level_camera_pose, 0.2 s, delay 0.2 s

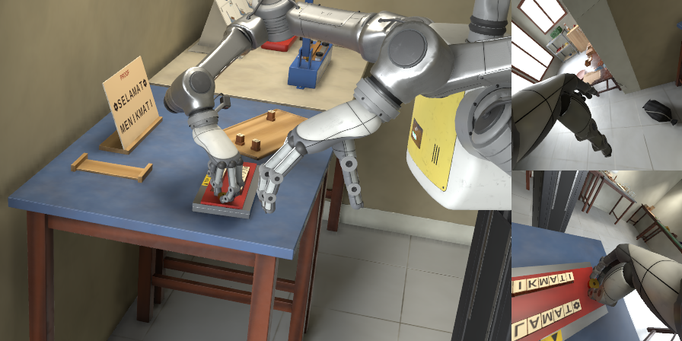R -2 772 1649, 0 100 1, 62 1 -78, 16, tips 16 34 134, 26 67 135, 7 65 134, -11 47 60. L 118 482 1038, 0 100 0, 99 0 15, 104, tips 9 10 133, 25 -112 135, 6 -113 135, -11 -113 131. Base. Camera 815, 3 40 92, 100 -9 0
R499693662500600501562501422016t500500500i500500500m500500500r500500500 L530620509500600500599500515104t500500500i500500500m500500500r500500500 B500500500

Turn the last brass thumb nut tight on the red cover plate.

R500693663500600500511500401001t500516495i499492497m500495498 L530620510
